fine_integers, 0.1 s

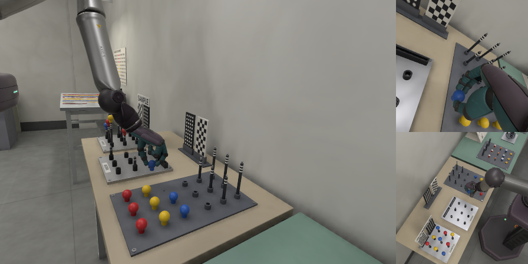R 495 79 911, 0 -1 -100, 99 -11 0, 20, tips 15 30 124, 23 65 125, 6 65 125, -10 42 57, -22 41 51. Base. Camera 369 -553 1208, 40 87 -27, 91 -40 8
49451,7912,91107,23410,20864,-32,1962,1492,3000,12379,2335,6454,12506,597,6469,12490,-1019,4172,5667,-2169,4065,5149,0,0,0

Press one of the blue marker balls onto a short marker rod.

46403,13403,92944,21886,22556,38,488,1684,5314,11534,2165,5254,12111,541,5390,12023,-1054,4156,5688,-2108,4023,5176,-9,-17,-2
